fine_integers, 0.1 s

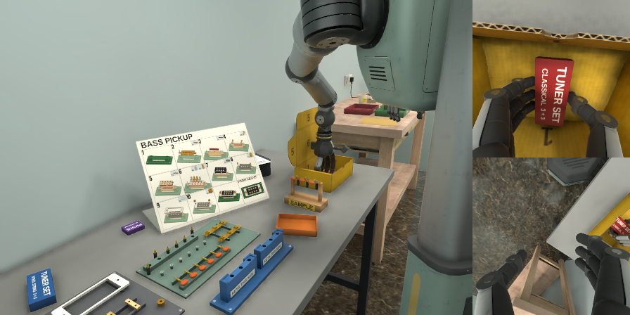R 526 -304 256, 0 0 -100, 9 100 0, 79, tips 0 -49 145, 23 48 147, 0 48 147, -23 48 147. L 594 -3 24, 2 -2 -100, -69 73 -3, 46, tips 0 33 145, 23 -31 147, 0 -31 147, -23 -31 146. Base. Camera -596 543 516, 94 -15 -31, -17 -98 -4
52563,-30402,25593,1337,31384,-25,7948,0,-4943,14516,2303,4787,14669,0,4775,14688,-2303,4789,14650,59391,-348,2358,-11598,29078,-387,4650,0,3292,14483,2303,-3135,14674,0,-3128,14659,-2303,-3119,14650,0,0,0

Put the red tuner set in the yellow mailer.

52557,-30406,25584,1339,31385,-40,8017,0,-4985,14514,2303,4825,14668,0,4812,14687,-2303,4826,14649,59357,-411,2533,-11593,29072,-392,4611,0,3392,14483,2303,-3235,14674,0,-3228,14659,-2303,-3219,14650,0,-27,-1
